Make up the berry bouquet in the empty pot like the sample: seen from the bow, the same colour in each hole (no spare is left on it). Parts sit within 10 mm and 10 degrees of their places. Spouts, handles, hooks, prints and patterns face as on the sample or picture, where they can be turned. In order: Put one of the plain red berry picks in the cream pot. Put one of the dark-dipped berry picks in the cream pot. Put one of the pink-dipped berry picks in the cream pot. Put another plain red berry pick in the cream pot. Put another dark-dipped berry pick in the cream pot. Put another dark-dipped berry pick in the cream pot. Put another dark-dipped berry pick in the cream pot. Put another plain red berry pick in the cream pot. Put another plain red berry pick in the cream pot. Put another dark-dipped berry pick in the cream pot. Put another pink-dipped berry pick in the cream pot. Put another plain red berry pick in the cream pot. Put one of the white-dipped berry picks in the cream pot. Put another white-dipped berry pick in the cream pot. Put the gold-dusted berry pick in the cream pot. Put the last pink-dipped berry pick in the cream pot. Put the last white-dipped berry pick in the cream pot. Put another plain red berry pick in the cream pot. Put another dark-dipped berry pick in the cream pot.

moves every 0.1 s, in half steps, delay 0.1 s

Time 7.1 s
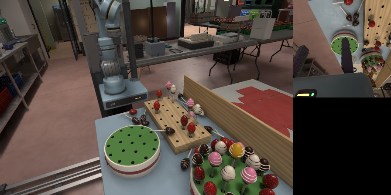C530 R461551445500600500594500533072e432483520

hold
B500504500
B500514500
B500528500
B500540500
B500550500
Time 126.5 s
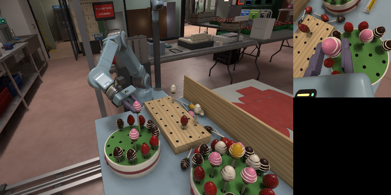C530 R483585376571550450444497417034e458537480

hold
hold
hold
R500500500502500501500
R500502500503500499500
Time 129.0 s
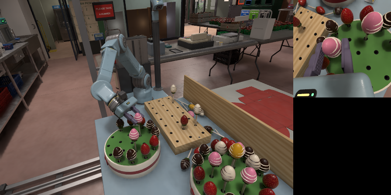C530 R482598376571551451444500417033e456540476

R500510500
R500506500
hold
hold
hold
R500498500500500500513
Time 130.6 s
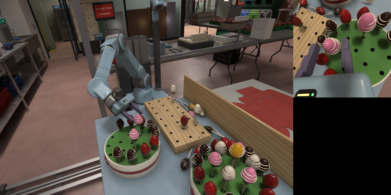C530 R479593376571551451444499417046e455539477

R532456518494488493505e498490516
R559478524493486495500
R581498534494486498500
R595522537499490502500
R599542537502492505500
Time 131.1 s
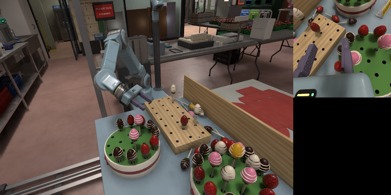C530 R493586383578546457453497412051e458535482

R598554534504494506500
R591562530503496503500
R579560523501496503500
R567556516
R547542507
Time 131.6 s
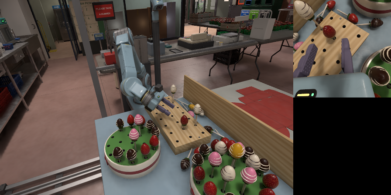C530 R518602391578550462458497409051e466534481

R530528500
R515514499
hold
hold
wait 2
R513504494
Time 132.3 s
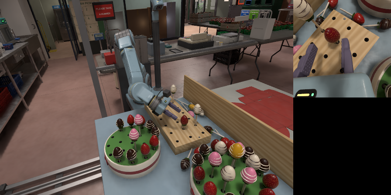C530 R524607392578550462458497409052e468536478

R526510488503500499500
R532520484e505518474
R527526484502500501500e503520474
R521526491e504516478
R518522498e503510486
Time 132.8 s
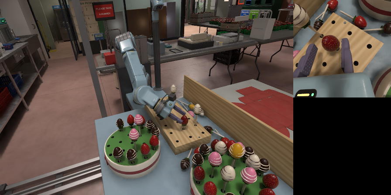C530 R530611388578550463458499409051e469539473

R511514504e500506494
R506508507
R502502505
hold
hold
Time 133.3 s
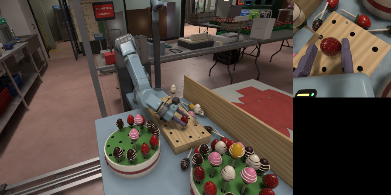C530 R533614389578550463458499409051e469541471

R500500500500500500481
hold
hold
hold
hold
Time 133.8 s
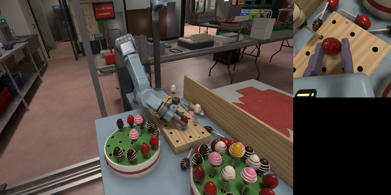C530 R533614389578550463458499409034e469541471

hold
R500496500
R500490500
R500480500
R500470500
R500454500
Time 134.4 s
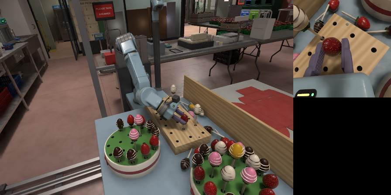C530 R533611389578550463458499409033e470540472

R498446499
R491448497
R479452488500502500500
R457448478
R438440466500502500500
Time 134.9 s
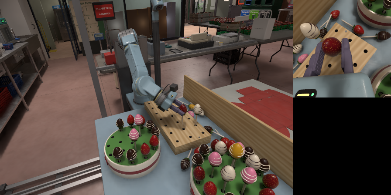C530 R529597387578550463457499410033e472535478

R425438460500504500500
R420438458
R415440458498504499500
R413444457
R407450457498504499500
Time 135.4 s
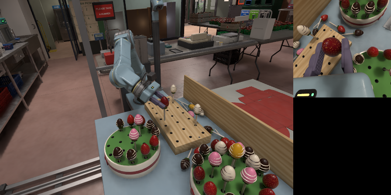C530 R507580376577550460454498411033e468536477

R405458458500506500500
R402472459500506500500
R396488457498506499500
R395516455498506499500
R405538458498508499500
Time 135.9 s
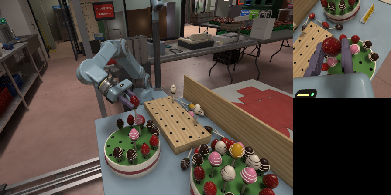C530 R479573365575550456450498413033e458545469

R415560458500508500500
R425570460499506502500
R441572463500506500500
R453566472
R468550482498502499500
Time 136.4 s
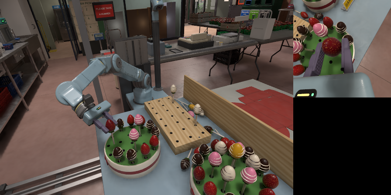C530 R458590354572550451445498417033e448561458

R483536487499502502500
R495516496
R501506498
hold
R500500500
hold
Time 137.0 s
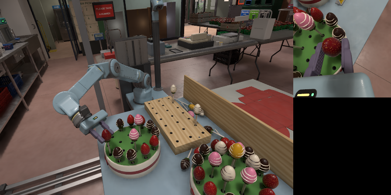C530 R455597352571550451444497417033e445566455

R497504501501500498500
R497508501
R498510499
R500510500
R500512500
R500512500
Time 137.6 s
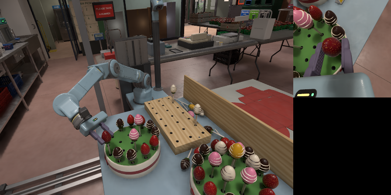C530 R455599352571550451444498417033e444567455

R500512500e491502501
R500510500
R497510501
R500510500
R500510500
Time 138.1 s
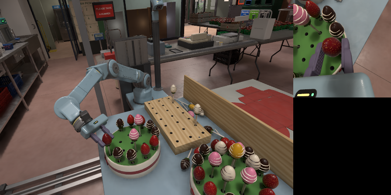C530 R455602352571550451444498417033e443567455

R502510501
R500512500
R500512500
R500512500
R500510500
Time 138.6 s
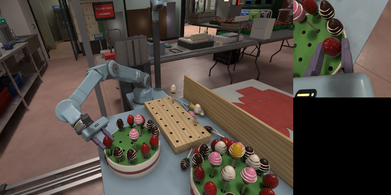C530 R455605352571550451444498417033e443568455

R500510500
R500510500
R500512500
R500512500
R500512500
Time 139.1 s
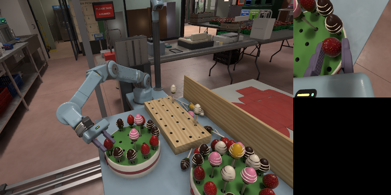C530 R455608352571550451444498417033e442569455

R500510500
R500508500
hold
R498500499
hold
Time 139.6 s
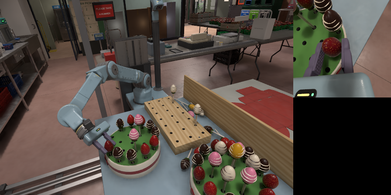C530 R455611352571550451444498417033e442569455

R500500500500500500513
hold
hold
hold
hold
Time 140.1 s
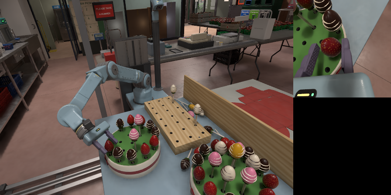C530 R455610352571550451444498417046e442569455

hold
R492488499
R483472500
R481454510
R488442521
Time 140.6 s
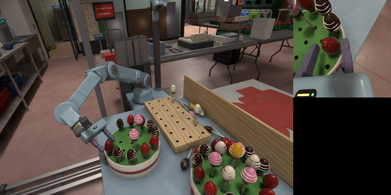C530 R452606352571550451444498417046e442569455

R513430535
R539428544
R568438553
R587452558500498500506
R599466560498494499500
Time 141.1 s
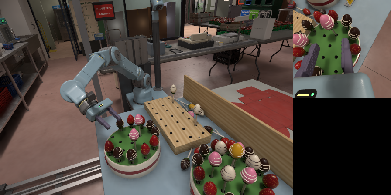C530 R462589364571550451444498417046e446553465

R604478560497494497500
R605488556497494497500
R610494555495494496500e534458547
R607502552497494497500
R608508553498494499500
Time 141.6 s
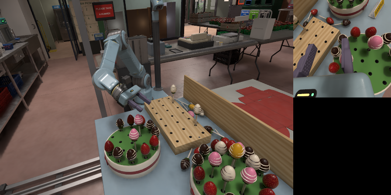C530 R492584379575546453448496414052e458536480

R608512548498494499500
R608518548500494500500
R610524547503494503500
R606530543504494506500
R596532535505492504500
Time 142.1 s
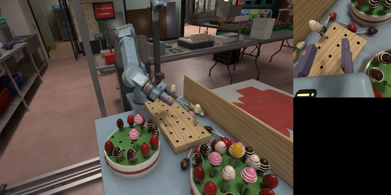C530 R522589392577547457453496412052e469530488

R582532526505492504500
R561530514
R538522506e504508482
R517512500500498500500
hold
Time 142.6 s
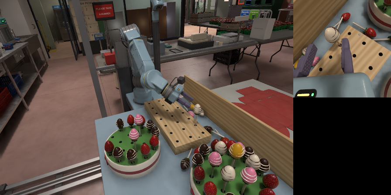C530 R539597397578550462457497410052e475531485

hold
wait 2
R511504493
R524510487502500501500
R531520486
R528526487503500499500
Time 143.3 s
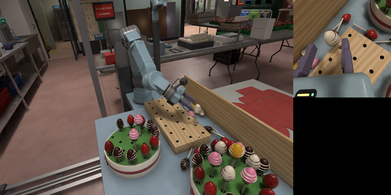C530 R542598396578551462458497409052e476532482

R521526491
R516522497
R509512503
R507508505
hold
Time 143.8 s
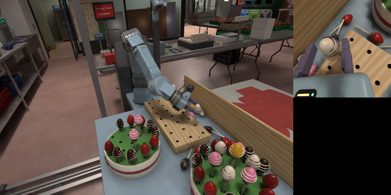C530 R547604394578551463458499409052e477536477

hold
hold
R500500500500500500480
hold
hold
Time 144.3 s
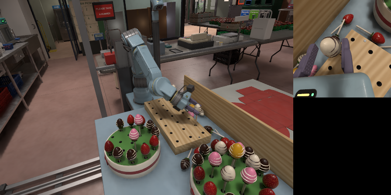C530 R548604394578551463458499409045e477536477

hold
hold
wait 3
R500496500
R500488500
R500478500
